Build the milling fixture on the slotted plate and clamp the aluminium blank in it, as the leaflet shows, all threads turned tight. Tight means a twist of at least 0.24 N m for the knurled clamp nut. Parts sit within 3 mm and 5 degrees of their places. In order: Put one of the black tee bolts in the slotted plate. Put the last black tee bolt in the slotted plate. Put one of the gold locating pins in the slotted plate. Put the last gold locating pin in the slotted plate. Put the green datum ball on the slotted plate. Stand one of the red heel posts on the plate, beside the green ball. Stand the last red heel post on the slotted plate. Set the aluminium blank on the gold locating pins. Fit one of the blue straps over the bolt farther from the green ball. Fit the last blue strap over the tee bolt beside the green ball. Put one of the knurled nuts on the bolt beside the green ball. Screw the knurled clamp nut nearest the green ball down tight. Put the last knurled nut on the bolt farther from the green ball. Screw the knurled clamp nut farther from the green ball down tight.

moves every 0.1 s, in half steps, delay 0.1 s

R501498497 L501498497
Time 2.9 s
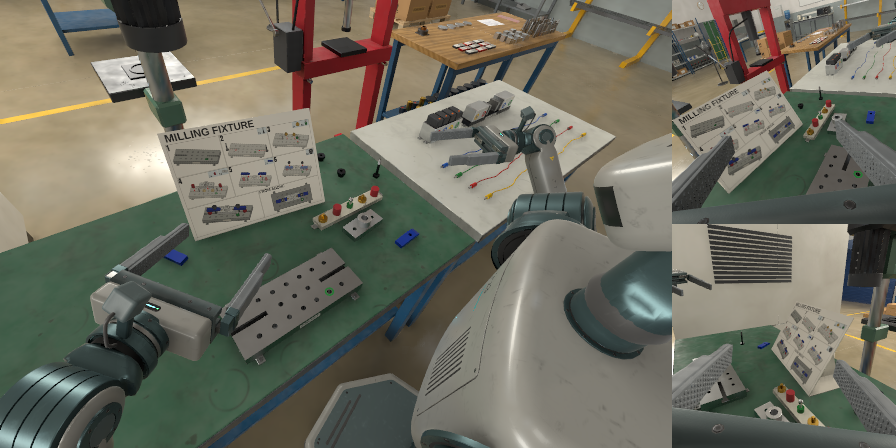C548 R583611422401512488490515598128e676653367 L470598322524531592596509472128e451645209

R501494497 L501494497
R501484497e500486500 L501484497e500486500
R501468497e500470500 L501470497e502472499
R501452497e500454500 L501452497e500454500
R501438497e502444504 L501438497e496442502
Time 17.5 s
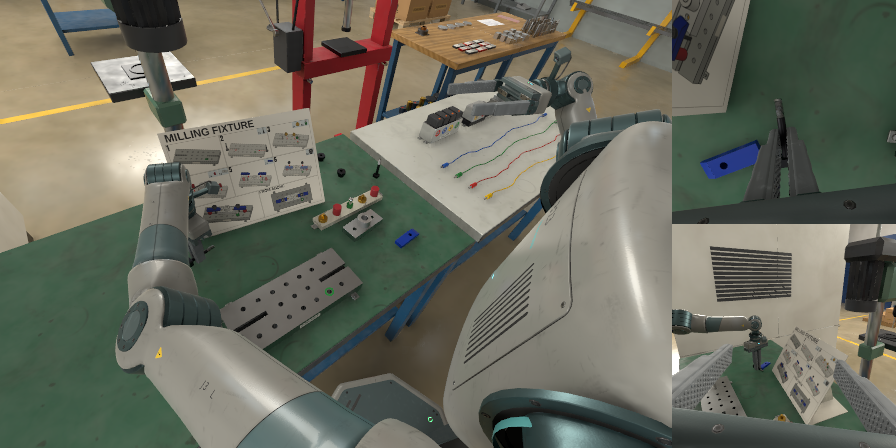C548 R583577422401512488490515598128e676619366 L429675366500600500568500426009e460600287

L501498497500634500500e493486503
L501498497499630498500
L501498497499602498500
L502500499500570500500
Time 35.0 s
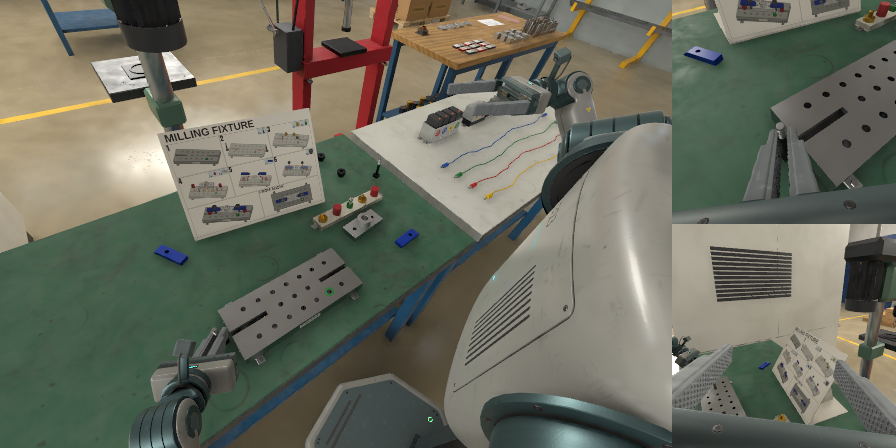C548 R583577422401512488490515598128e676619367 L457672315497565576598489514009e492637186

hold
L504498500501498502500
L507498501501496502500
L511498504
L511498504
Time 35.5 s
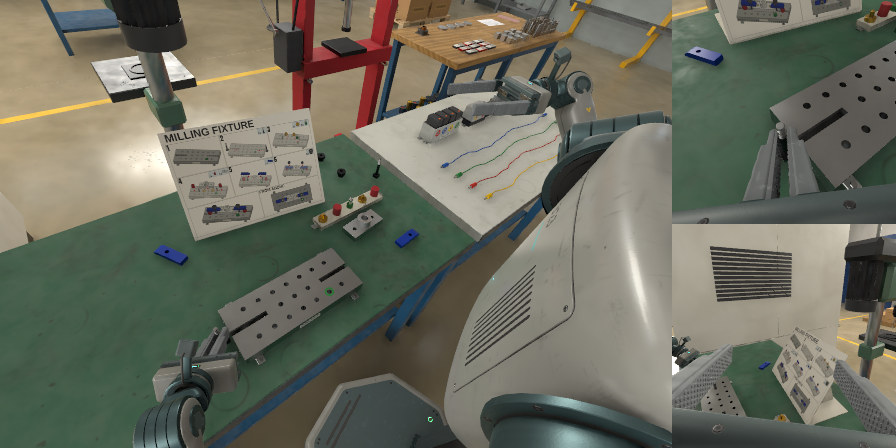C548 R583577422401512488490515598128e676619367 L458672316495565576598490515009e493638186

L510500502
L506504499
L504506498
hold
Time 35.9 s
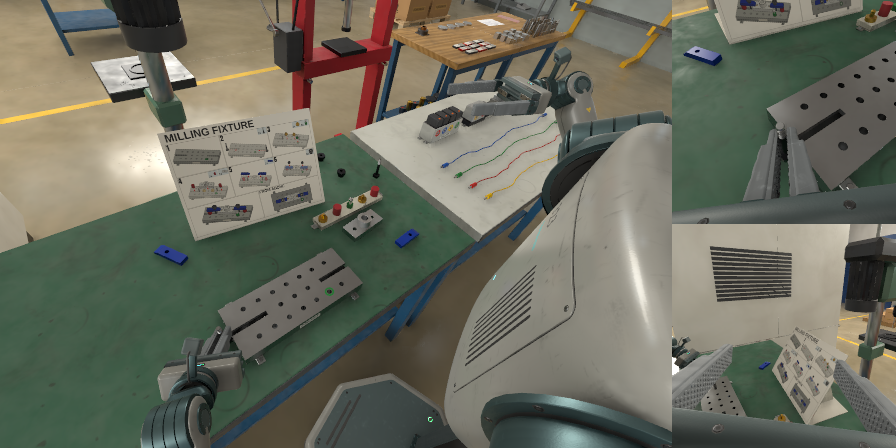C548 R583577422401512488490515598128e676619367 L459672316495565576598490515009e494639187

L505502502497500503500
L508500503492500510500
L511500504489500514500
L509498505489500514500
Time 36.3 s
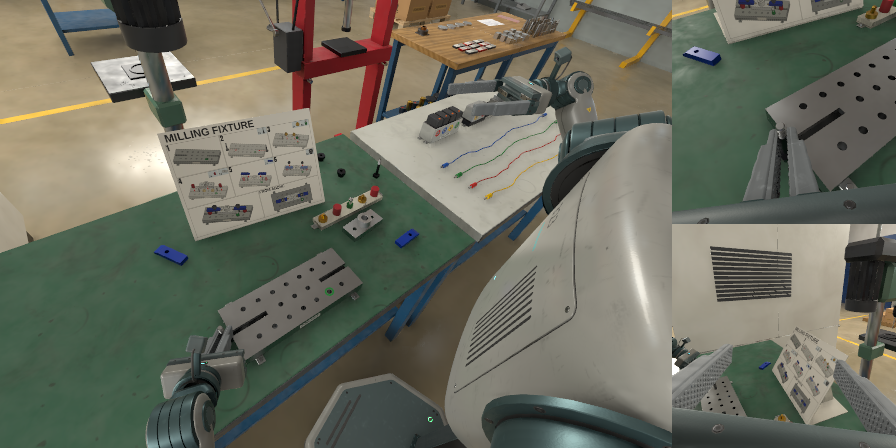C548 R583577422401512488490515598128e676619367 L460672317492567574599494515009e495640189

L505500502493500510500
hold
L502500499499500503500
hold
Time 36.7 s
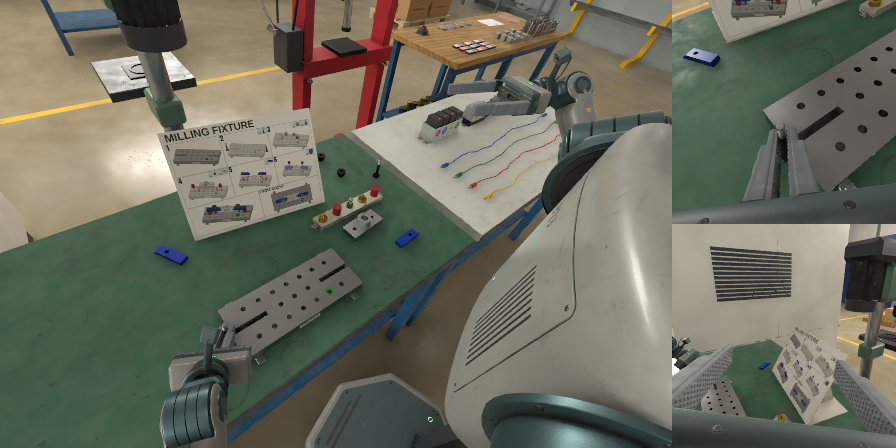C548 R583577422401511488490515598128e676619367 L460672317489569572599499516009e495641190

hold
hold
L516500510
L532500521
L548500533
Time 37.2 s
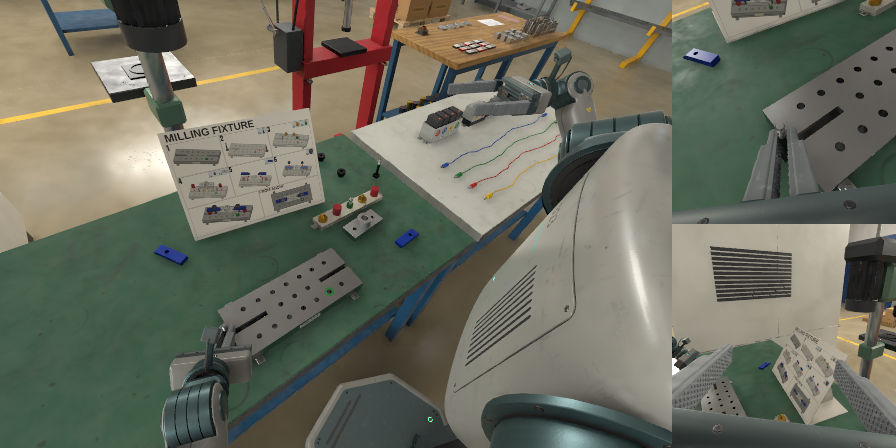C548 R583577422401512488490515598128e676619367 L461672318489569572599499516009e496642192

L556500540
L563498546
L563498546
L559498541
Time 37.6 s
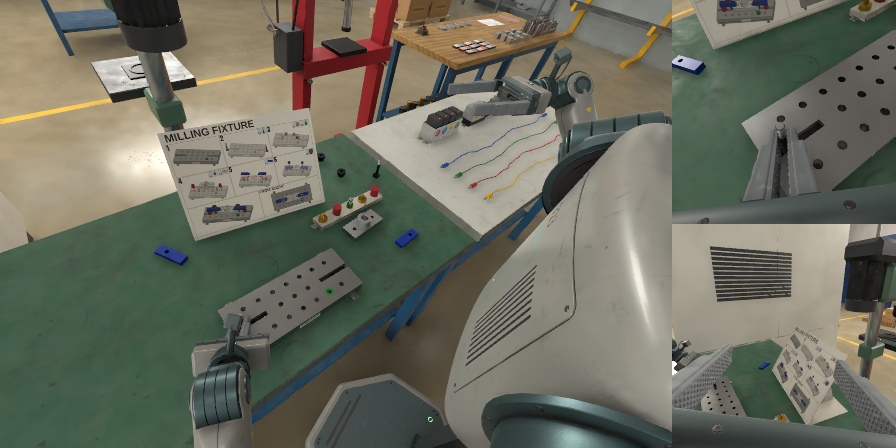C548 R583577422401512488490515598128e676619367 L470672325489569572599500516009e502647199

L549498535
L536498525
L522498514
hold
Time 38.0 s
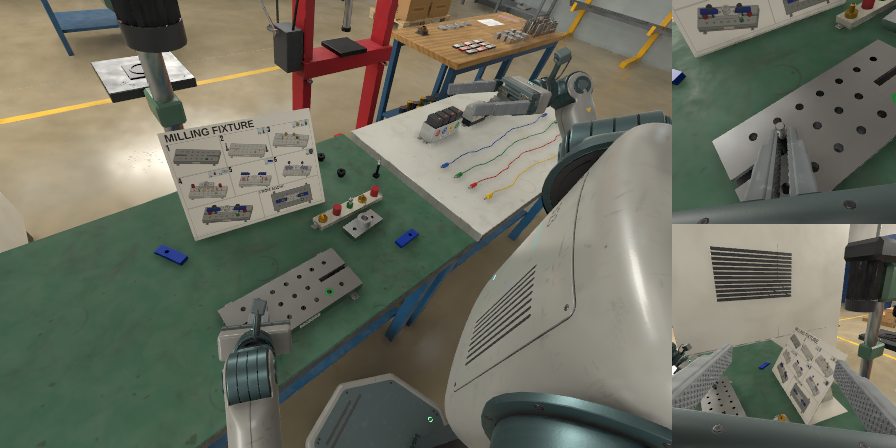C548 R583577422401512488490515598128e676619367 L478672331489569572599500516009e506650204

L504498500500500500519
hold
hold
hold
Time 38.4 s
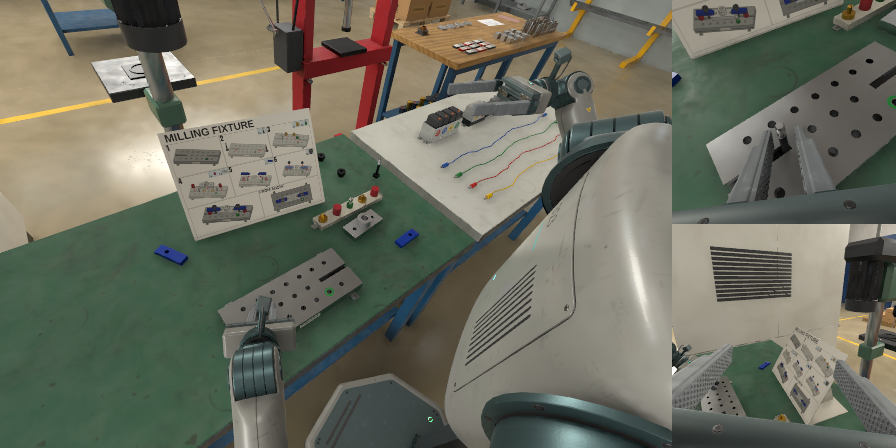C548 R583577422401512488490515598128e676619367 L478672332489569571599500516028e506650205

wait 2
R496514506502496495495 L501480497
R491534519502492490486 L501458497
R482560537506488484500 L501426497
R475584551508484479489 L497404495
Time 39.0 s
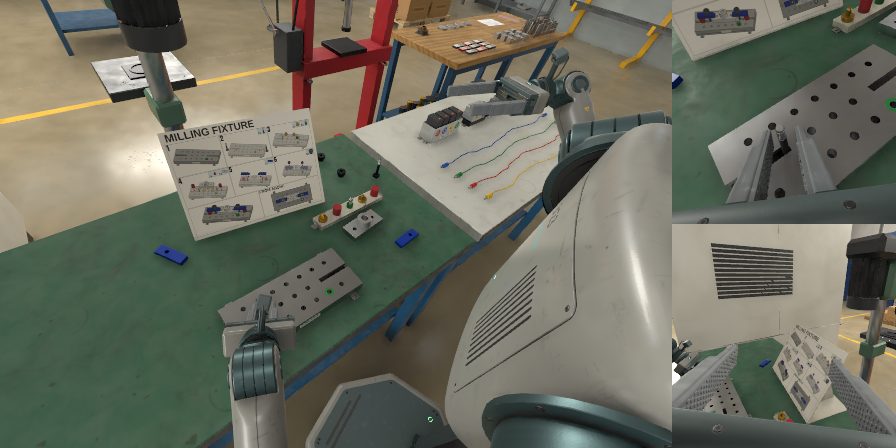C548 R583580424402515486488514598114e675618370 L479668331489569572599500516028e505650206

R472602564512482473500 L482404471
R469614572512478468489 L464420446
R468618574514478467500 L454448424
R468620574515478466489 L452472421
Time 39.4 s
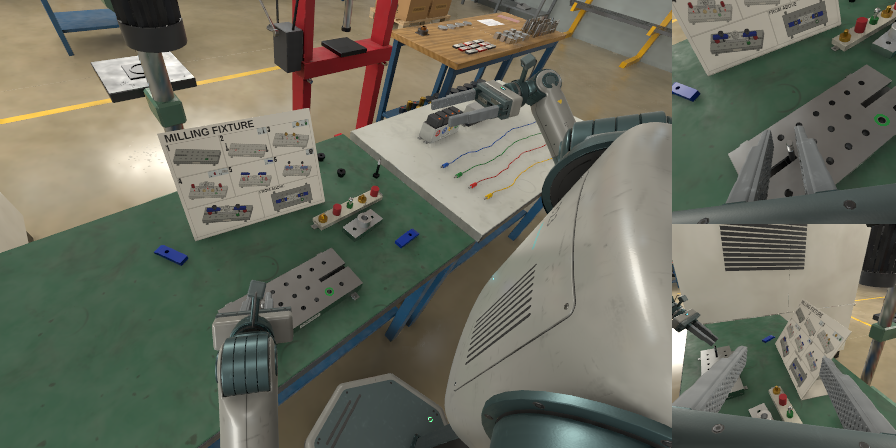C548 R578597435407529476479511597092e672612384 L475654327489569571599500516028e497646203

R471622575517478466500 L458490429
R472624577517478466490 L468496444
R472624581518480467500 L480500465
R472624581519480469489
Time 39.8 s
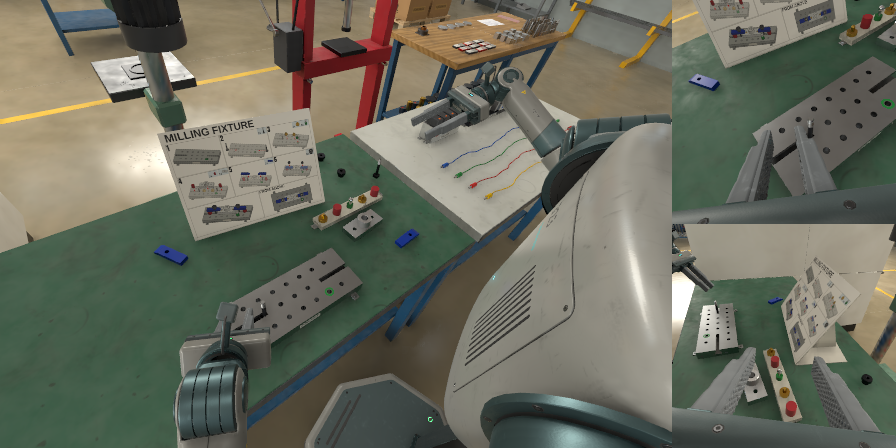C548 R572617448418547468467508594071e665604399 L469652316489569572599500516028e494641192

R472622581521480468500 L497500493
R472620581523480469490
R475612580522482470500
R478606576522484472494
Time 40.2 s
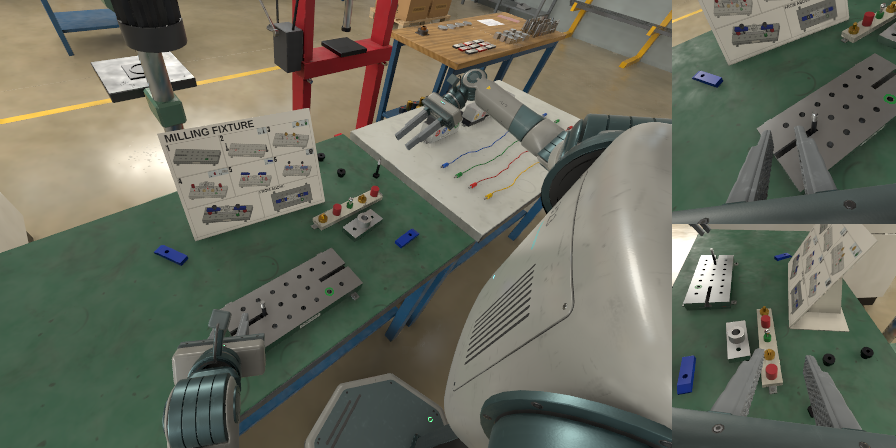C548 R567638462432563464457504590050e654597413 L468652315489569571599500516028e494641191

R480592566520486476500
R482578557518488481496
R483562545515490484500
R485548535512492488500
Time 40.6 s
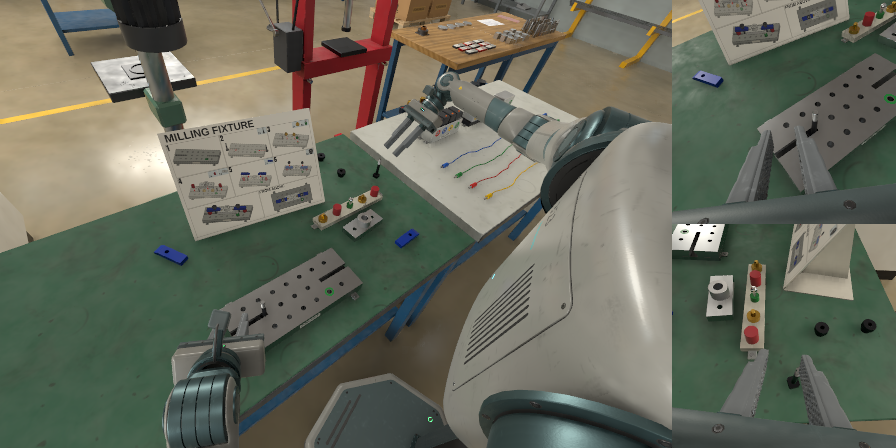C548 R564653473443575465449502586040e640596421 L468652315489569571599500516028e494641191

R490530522
hold
R499502503504500498500
hold
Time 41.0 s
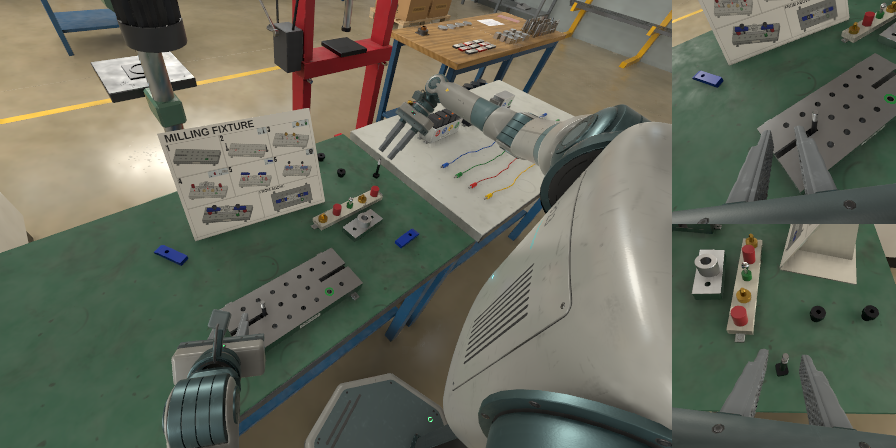C548 R562659477448578467447501585040e635597423 L468652315489569571599500516028e494641191

hold
hold
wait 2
R501496493
L499500498
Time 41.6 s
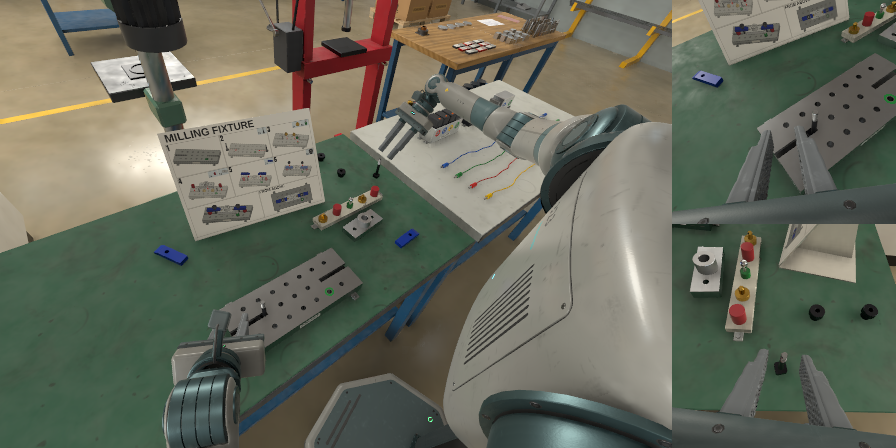C548 R562659477448579467447500585040e635597422 L468652315489569571599500516028e494641191

hold
hold
hold
R496510495500500500496
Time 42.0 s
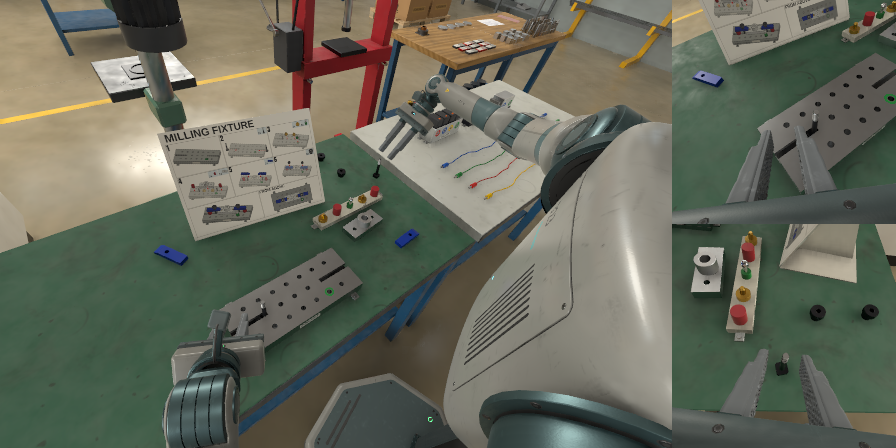C548 R562659476448579467447500585040e636597422 L468652315489569571599500516028e494641191

R490524493500500500489
R485544491
R482556489500500500494
R482560489
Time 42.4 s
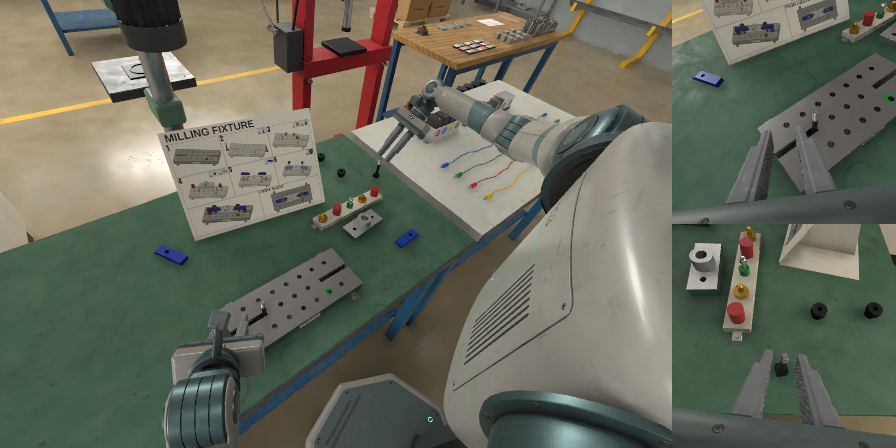C548 R560665476448579467447500585023e633600422 L467652315489569571599500516028e494641191

R483554488501500502495
R487544491
R491534491502500499500
R496520495
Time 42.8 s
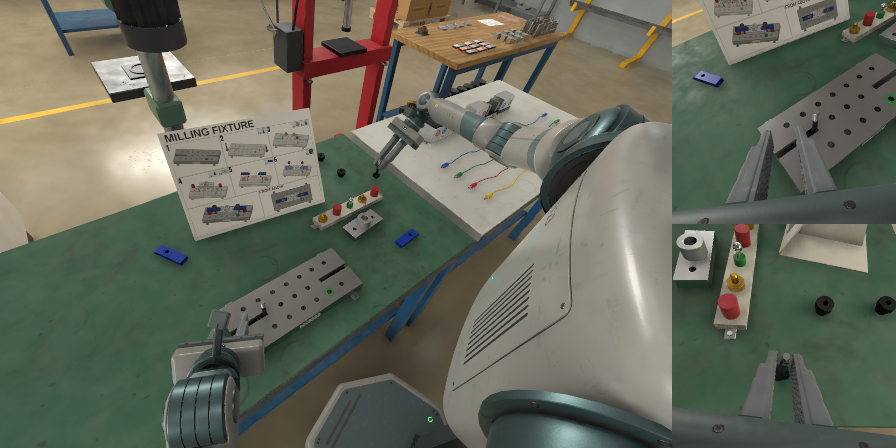C548 R558673474447578467447500585018e629604421 L467652315489569571599500516028e494641191

R498510496
hold
hold
hold
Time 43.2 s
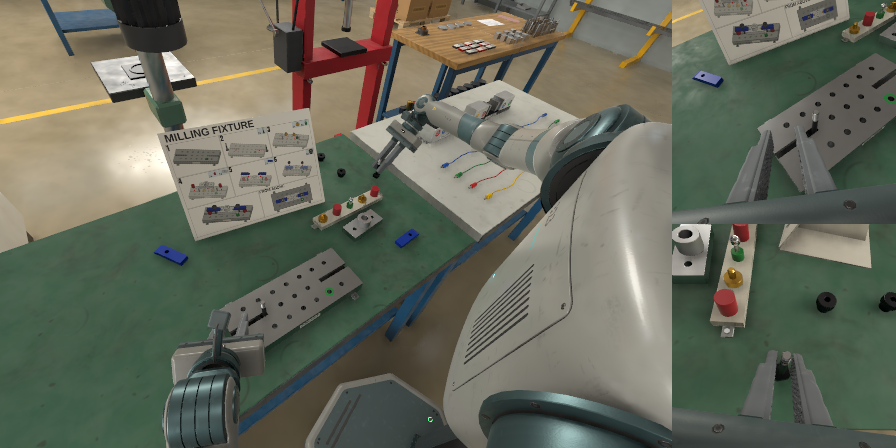C548 R558675474448579468447500585018e629604421 L468652315489569571599500516028e494641191

R500498496500500500482
L500498496
hold
hold
R501498497
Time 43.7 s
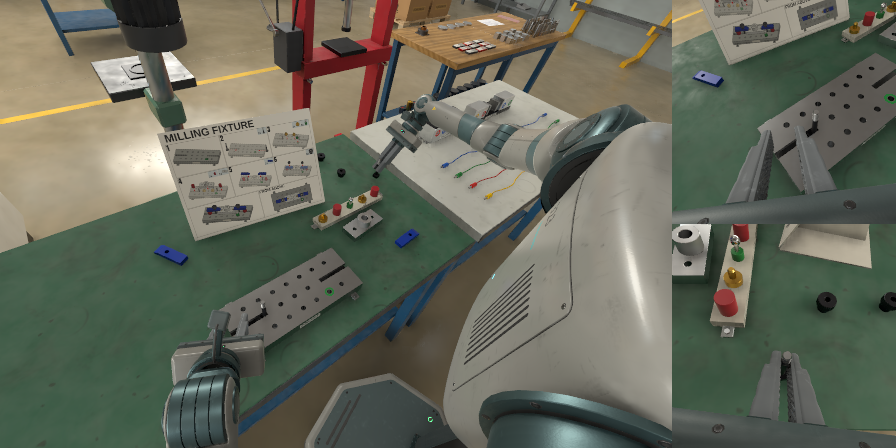C548 R558675474448579467447500585009e629604421 L467652315489569572599500516028e494641191

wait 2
R501480497
R499458494
R496430482501502502500e539484498
R492414459499502503500e558480491
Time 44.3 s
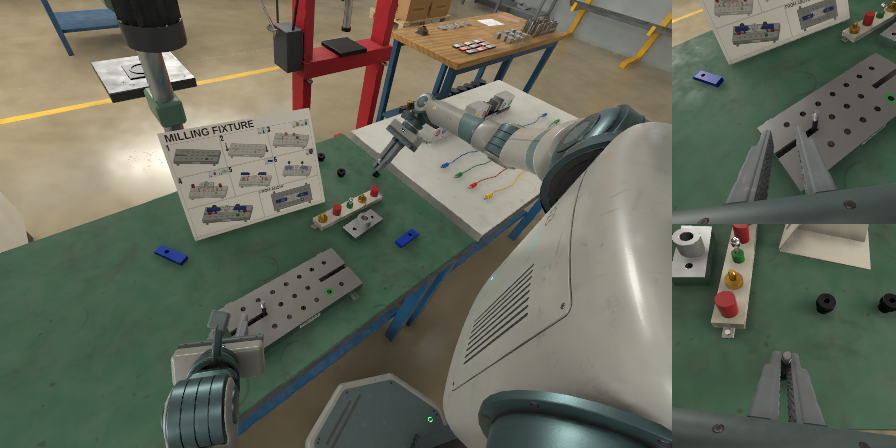C548 R557672474448579468447500585009e632603421 L467652315489569571599500516028e494641191

R485412430499504503500e577482480
R477420403497506503500
R471436381495506504500
R468450369494506505500
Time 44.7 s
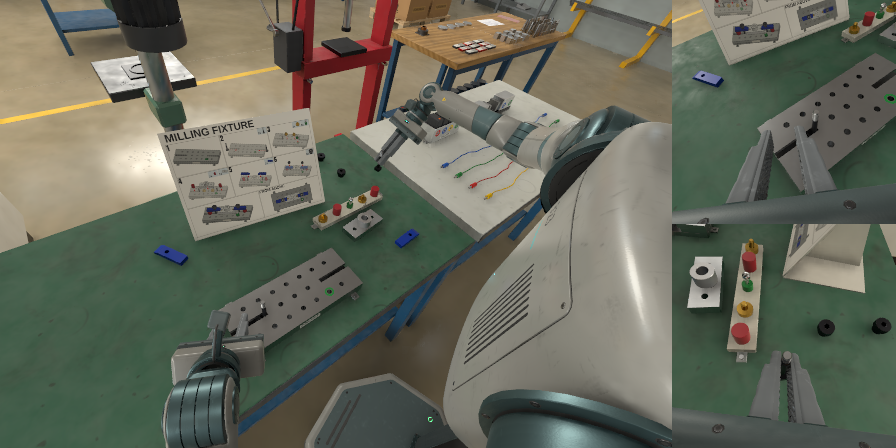C548 R555659463447579469450500586009e646599416 L468652315489569572599500516028e494641191

R466464364494506505500
R464474360495508504500e554516455
R464484360495508504500e547522454
R465488358495508504500e540528453
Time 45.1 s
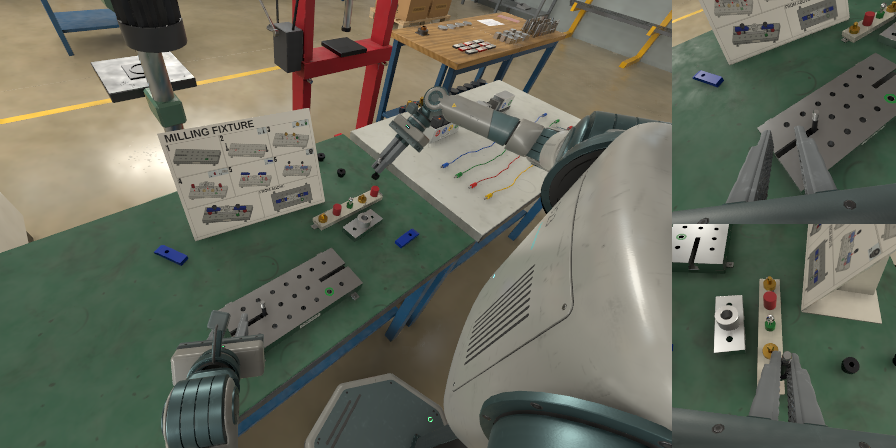C548 R549653442444577470453501588009e656600410 L467652315489569571599500516028e494641191

R466494359495508504500
R466498359495508504500
R465502362495508504500
R465506362495508504500
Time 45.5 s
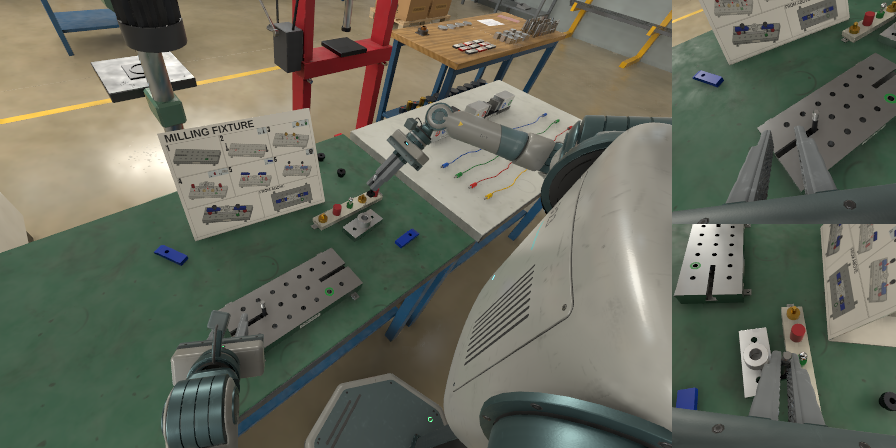C548 R544653419441576471458502591009e661605402 L467652315489569571599500516028e494641191

R465510362495508504500
R467516361495508504500
R465518362496508506500e494568439
R466522364496508506500e488576431
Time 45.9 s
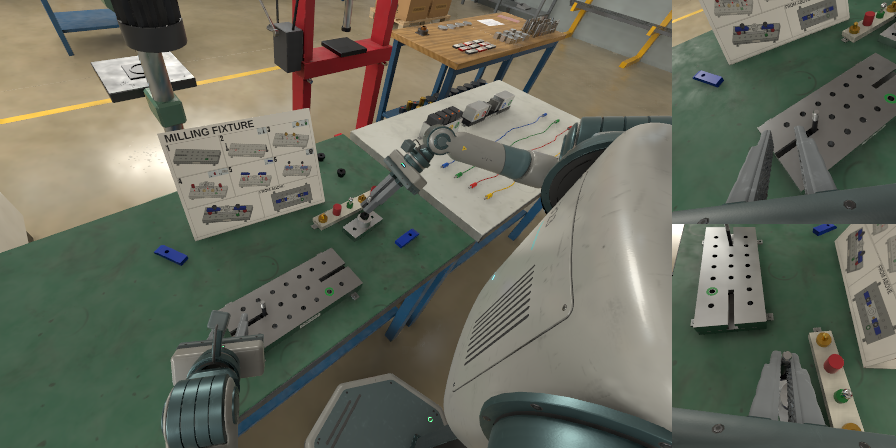C548 R538655397438574473462503592009e662613395 L467652315489569571599500516028e494641191

R467528372496508506500e482580422
R471536384497506503500
R478546409
R485554439498502501500
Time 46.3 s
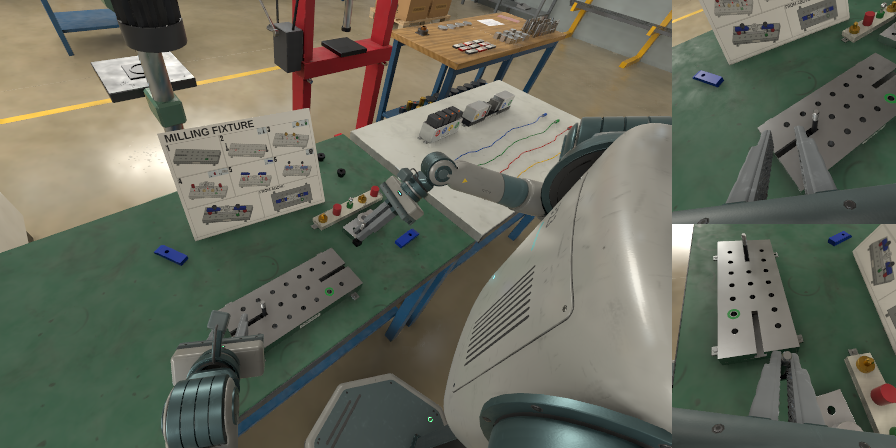C548 R533661376435572474466503594009e659626382 L467652315489569571599500516028e494641192

R494554468498502501500
R500550485
R502534495
hold
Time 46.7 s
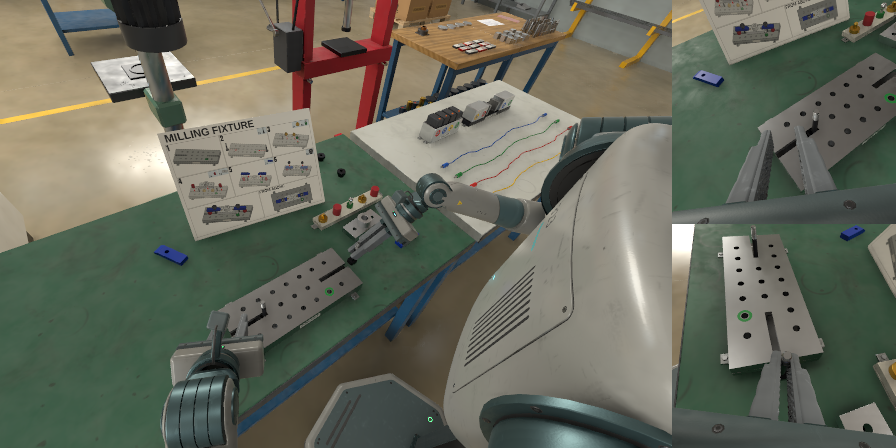C548 R531669371435571474467504594009e659630376 L467652315489569572599500516028e494641191

hold
hold
hold
R496498495
R490500493
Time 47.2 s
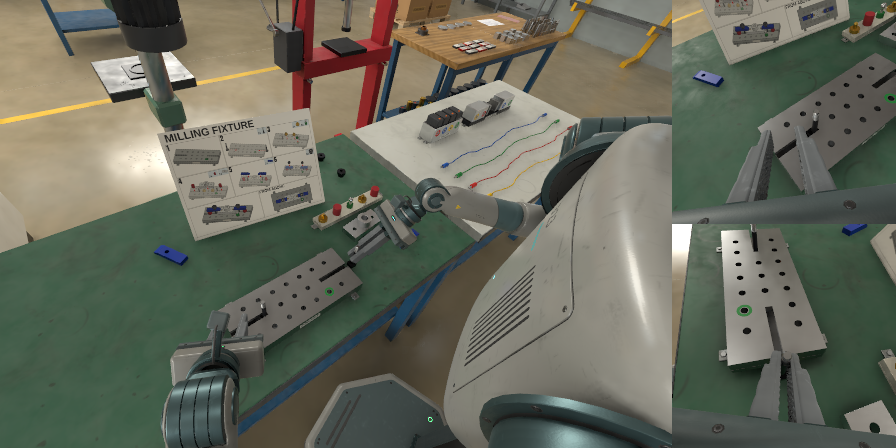C548 R531671371435571474467504594009e659630376 L467652315489569572599500516028e494641191

R490500492
R490500493
R495500494
R497502495
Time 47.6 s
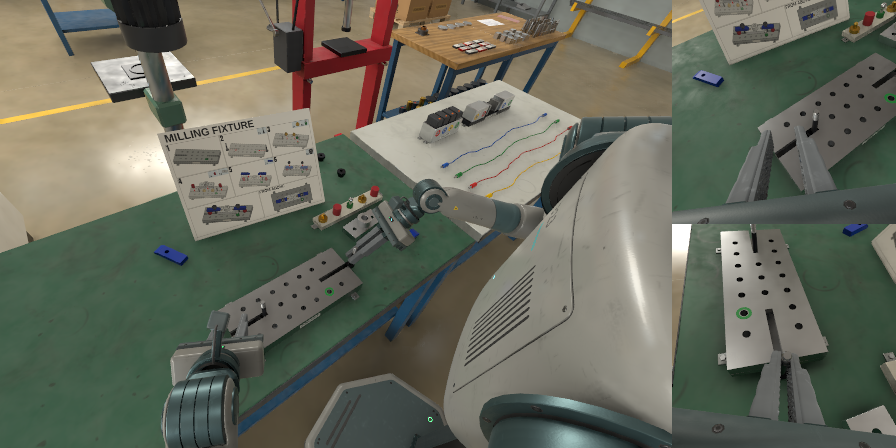C548 R529671370435571474467504594009e657631375 L467652315489569572599500516028e494641191

R500504496
R498506496502500499500
R497504495505498496500
R495500494508500490500
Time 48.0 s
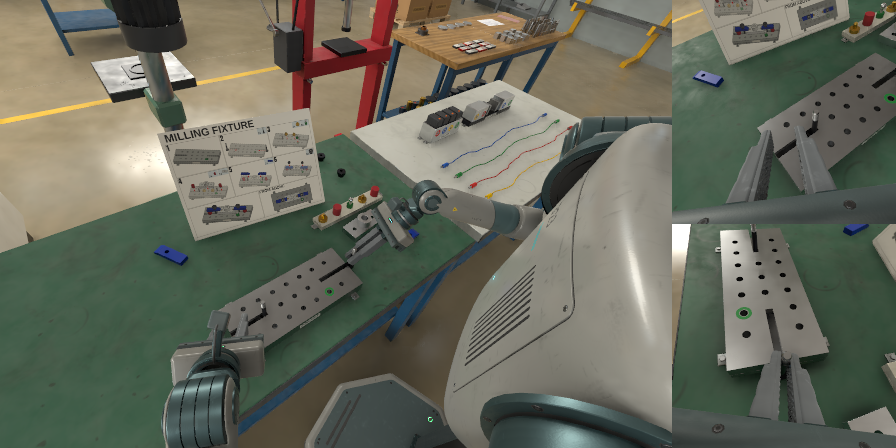C548 R529672370435571474467504594009e656632375 L467652315489569572599500516028e494641191

R494500492511500486500
R492498493511500486500
hold
R497498497505500496500 L502498499
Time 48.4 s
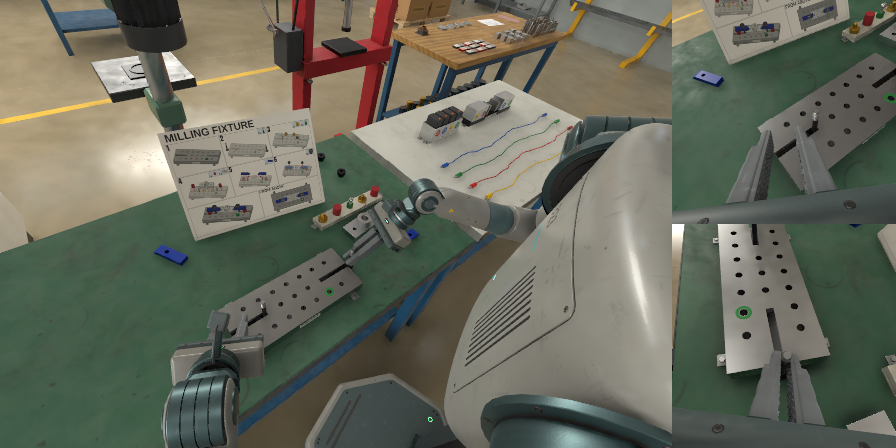C548 R528672369440577478467501594009e651635376 L467652315489569572599500516028e494641192

hold
hold
hold
hold
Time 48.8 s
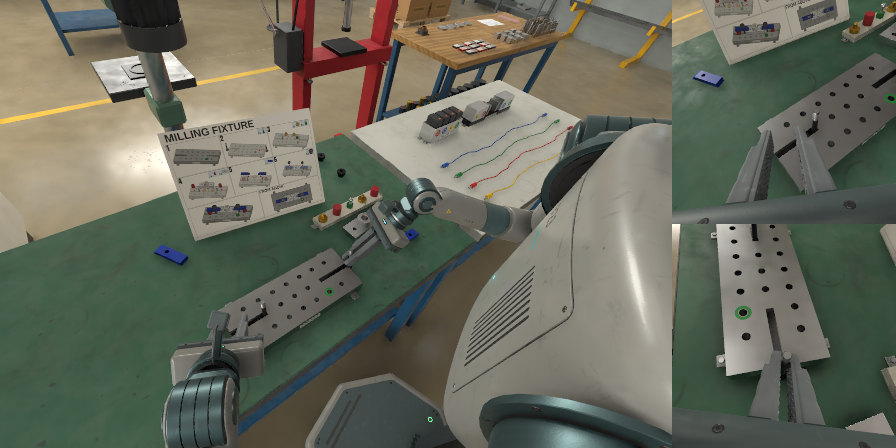C548 R528672369441578479467500594009e650635376 L467652315489569572599500516028e494641192

hold
hold
R502500499
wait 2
R488500488
R471500476
R454500462
R444500455
R440498451
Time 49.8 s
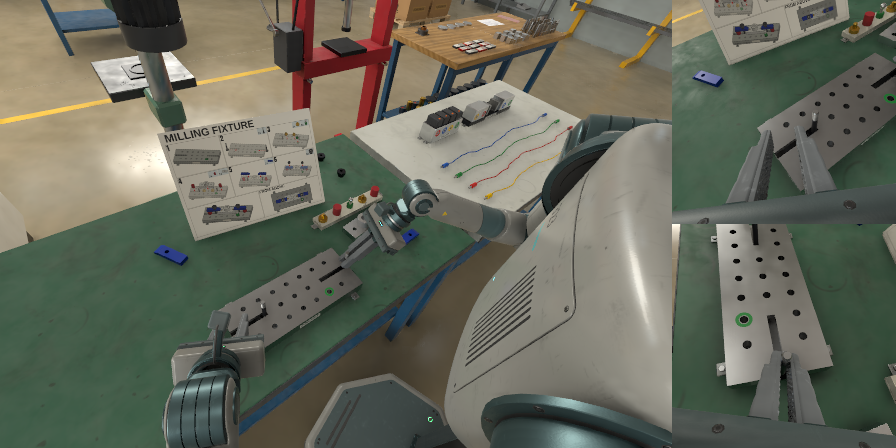C548 R523672365441578480467500594009e643640374 L468652315489569571599500516028e494641192

R440498451
R444498455
R451498461
R465498472
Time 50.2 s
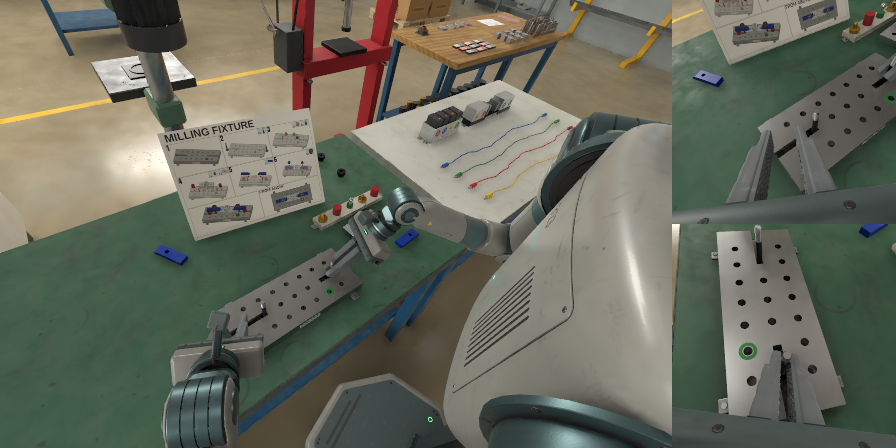C548 R513672357442579480467500594009e632646369 L467652315489569572599500516028e494641192

R481498482
R491498491
R498498496500500500519
hold
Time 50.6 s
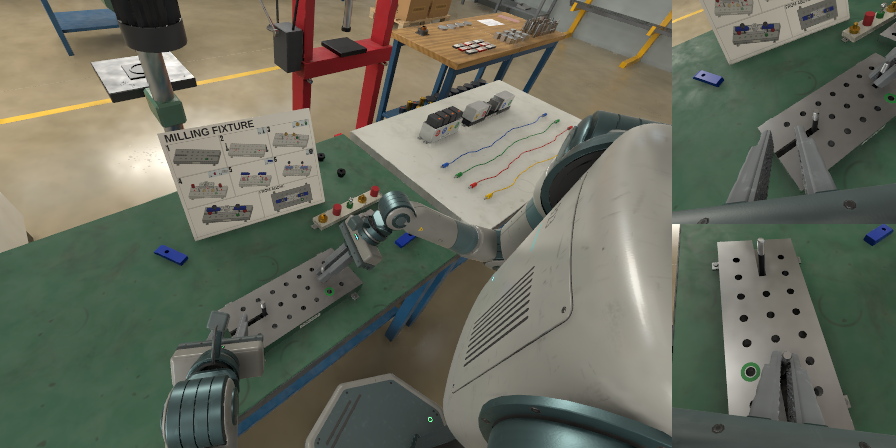C548 R510672354441578480467500594009e629648368 L467652315489569572599500516028e494641192

hold
hold
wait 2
R502480499
R502456499
